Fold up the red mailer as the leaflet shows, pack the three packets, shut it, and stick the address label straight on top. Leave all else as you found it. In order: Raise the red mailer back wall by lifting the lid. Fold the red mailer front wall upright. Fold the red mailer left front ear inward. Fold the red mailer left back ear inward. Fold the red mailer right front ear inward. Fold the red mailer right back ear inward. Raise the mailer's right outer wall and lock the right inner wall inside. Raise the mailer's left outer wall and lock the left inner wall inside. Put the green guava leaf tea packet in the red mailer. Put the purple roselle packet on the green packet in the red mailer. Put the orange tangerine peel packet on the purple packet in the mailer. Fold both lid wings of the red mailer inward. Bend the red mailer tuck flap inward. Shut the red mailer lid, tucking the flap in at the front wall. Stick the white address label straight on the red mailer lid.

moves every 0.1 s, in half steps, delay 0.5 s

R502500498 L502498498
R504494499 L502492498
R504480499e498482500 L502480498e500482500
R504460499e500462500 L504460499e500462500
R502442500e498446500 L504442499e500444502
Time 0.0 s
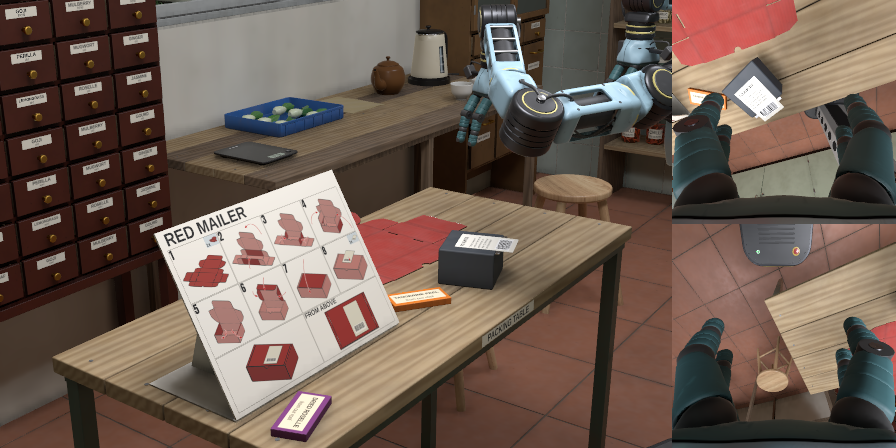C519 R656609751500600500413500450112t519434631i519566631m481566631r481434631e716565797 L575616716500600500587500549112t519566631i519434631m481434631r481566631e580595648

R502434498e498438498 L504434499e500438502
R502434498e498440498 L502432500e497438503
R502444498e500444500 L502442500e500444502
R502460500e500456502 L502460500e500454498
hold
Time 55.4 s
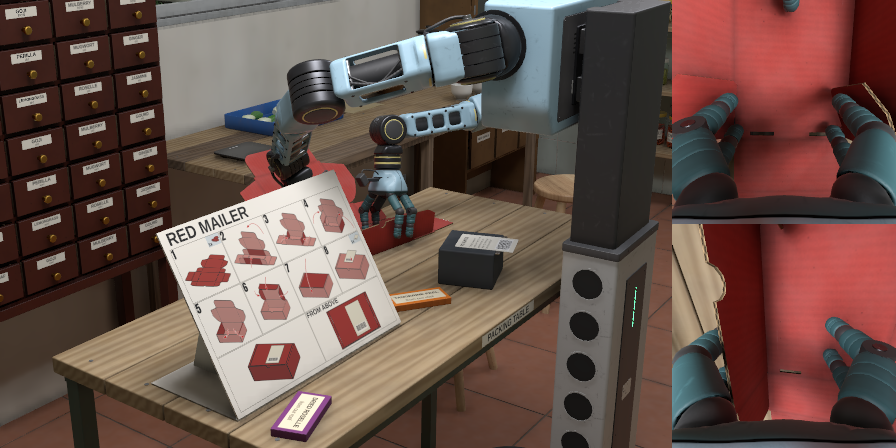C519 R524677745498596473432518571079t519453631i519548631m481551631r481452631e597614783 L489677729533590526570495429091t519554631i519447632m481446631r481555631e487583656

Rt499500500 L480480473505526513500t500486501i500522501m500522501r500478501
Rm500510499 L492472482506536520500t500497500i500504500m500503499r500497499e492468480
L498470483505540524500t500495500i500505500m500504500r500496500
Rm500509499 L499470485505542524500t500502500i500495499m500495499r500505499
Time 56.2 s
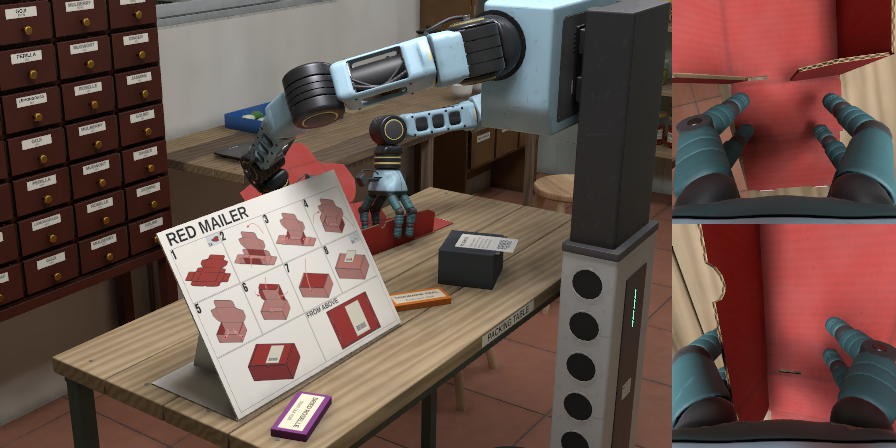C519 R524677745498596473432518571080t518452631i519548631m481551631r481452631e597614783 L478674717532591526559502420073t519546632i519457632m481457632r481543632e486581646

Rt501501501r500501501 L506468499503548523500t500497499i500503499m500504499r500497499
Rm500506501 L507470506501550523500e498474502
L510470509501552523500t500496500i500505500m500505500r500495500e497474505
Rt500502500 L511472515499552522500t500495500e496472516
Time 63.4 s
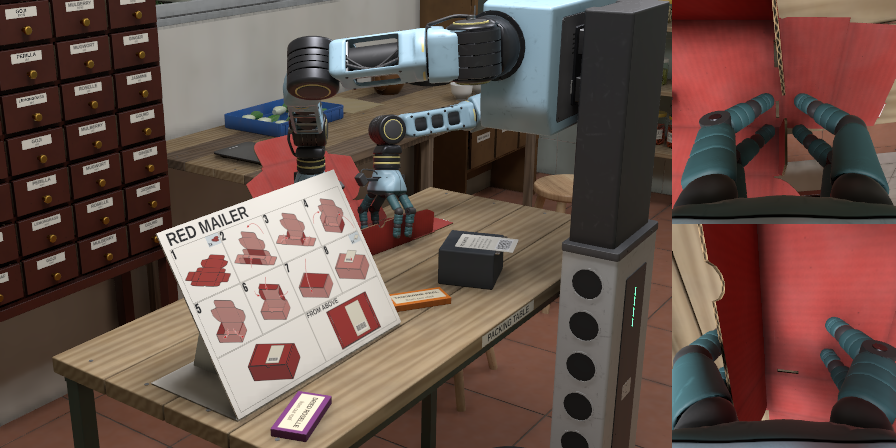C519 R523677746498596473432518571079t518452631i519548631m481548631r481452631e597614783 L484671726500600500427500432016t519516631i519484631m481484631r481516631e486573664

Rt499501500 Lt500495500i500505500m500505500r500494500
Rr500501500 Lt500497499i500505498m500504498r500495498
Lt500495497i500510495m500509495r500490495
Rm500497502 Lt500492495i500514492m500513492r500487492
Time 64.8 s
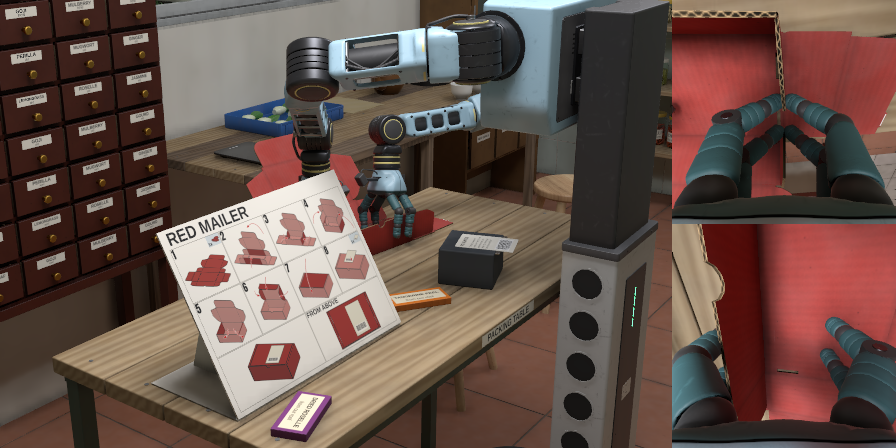C519 R523677746498596473432518571080t518452631i519548631m481548631r481452631e597614783 L486672725500600500427500432000t519507630i519493630m481493630r481507630e486574663

L518534500e508516518
L512530501
Rm500499502
R505518495m500499502 Lt501492497i500510496m500511495r500488495
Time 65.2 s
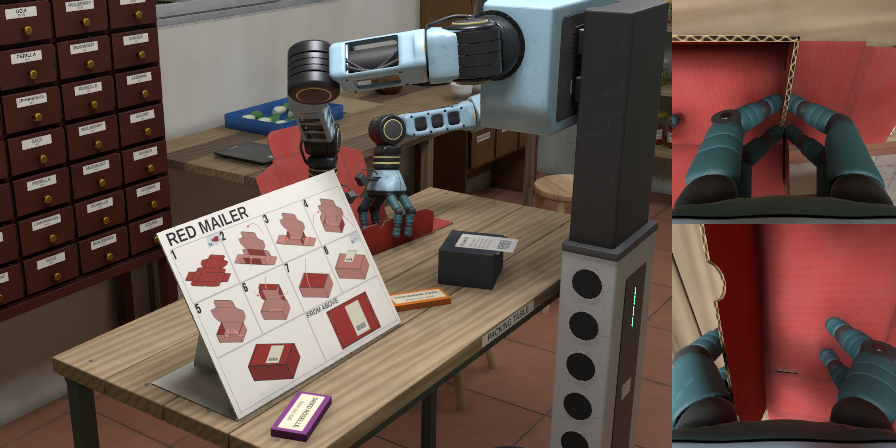C519 R523677746498596473432518571079t518453631i519548631m481547631r481452631e597614783 L490675725500600500427500432000t518506630i519493630m481493630r481507630e487575664

Rm500499502 L504516501492498492500
L502516500485498486500
Rm500499502 L502518502478498479500
L501518504478500479500
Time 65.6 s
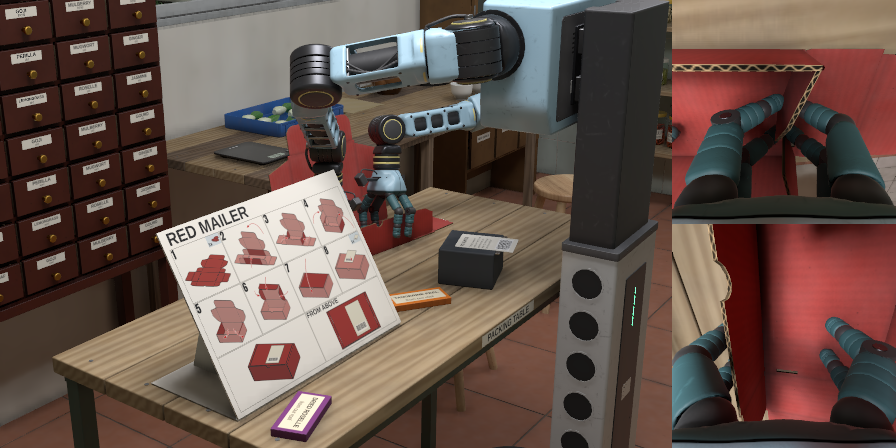C519 R523677746498596473432518571080t518452631i519548631m481547631r481452631e597614783 L492679726500600500427500432000t518508630i519493630m481493631r481508630e488577666

L502518502484500482500i500511496m500512495
L504518501
hold
hold
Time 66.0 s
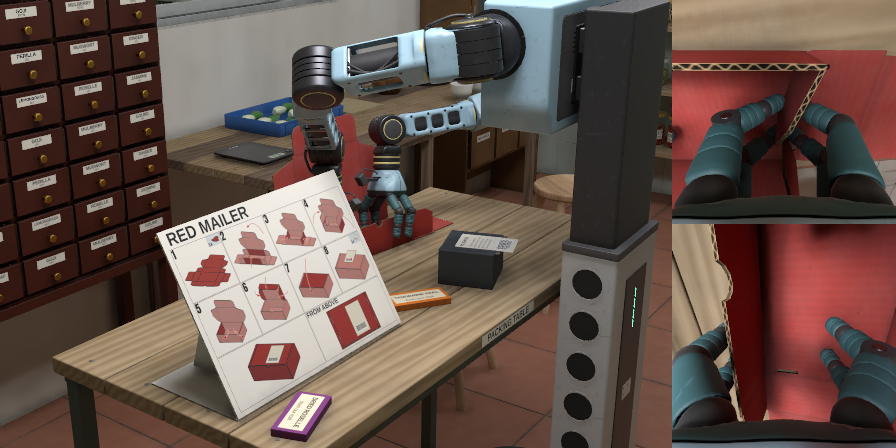C519 R523677746498596473432518571080t518452631i519548631m481548631r481452631e597614783 L492680726503600496427499432000t518508630i519494630m481493631r481507630e489578668

hold
R503506495
R503494495
R502482492491502494500m500497502
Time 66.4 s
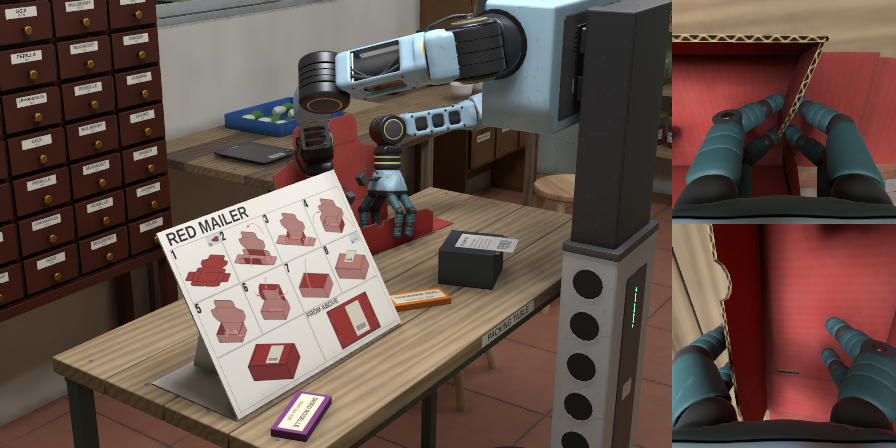C519 R524677746498596473432518571080t518452631i519548631m481549631r481452631e597614783 L492680726511599488427500432000t519509631i519494630m481494630r481508630e491581672

R505472497494502499500
R528474521504504511500m500498500
R557486546515502524500m500501498
R581498568521502536500
R593506579522500538500t500503500i500497500m500500499r500503500
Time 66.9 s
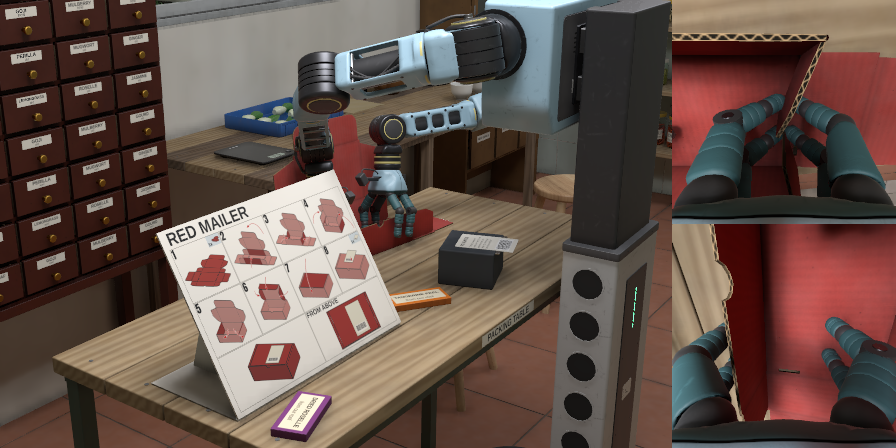C519 R524677745498596472432519571080t518452631i519548631m481550632r481452631e597614783 L492680726511599488427500432000t519509631i519494630m481494630r481508630e490581672

R599514586512500536500t500502500
R592520589503500530500t500504500i500494500m500495500r500506500
R546518585t500502500i500497500m500497500r500503500
R489512573498500510500t500504500i500495500m500494500r500506500
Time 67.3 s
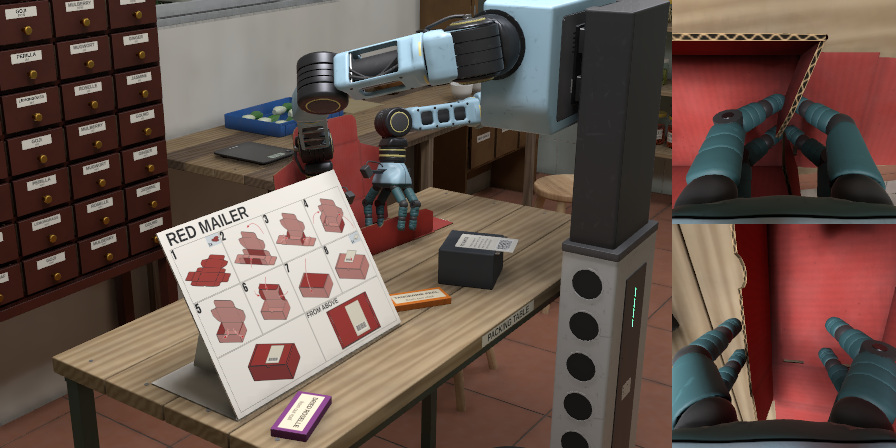C519 R527673747494596474432515572080t518452631i519548631m481547632r481452631e603614786 L492680726512599488427500432000t519509631i519494630m481494630r481508630e490581672

R443504551t500499500i500502500m500501500r500498500
R425502522t500499500i500502500m500501500
R423500486498500502500r500497500e433518487
R426502454497500505500
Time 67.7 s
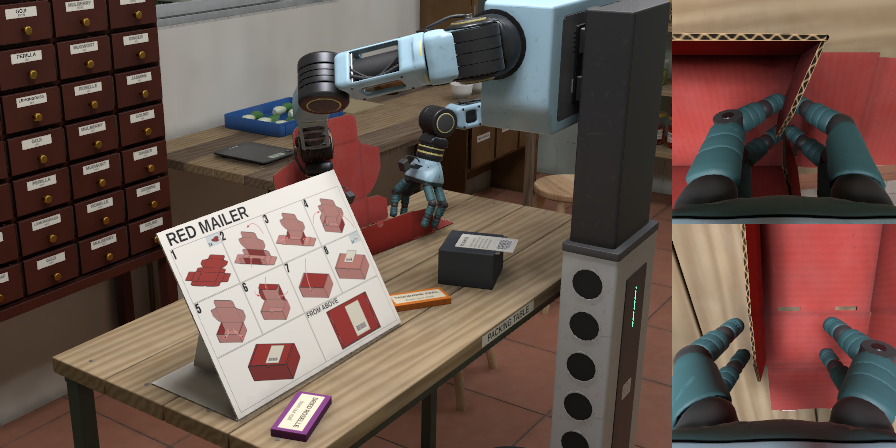C519 R542675761474595482432495573074t518454631i519545631m481546631r481455631e627610795 L492680726511599487427500432000t519509631i519494630m481494630r481508630e490581672

R429502426487498513500t501501500
R432502411481498522500
R451502427481498520500
R478502460
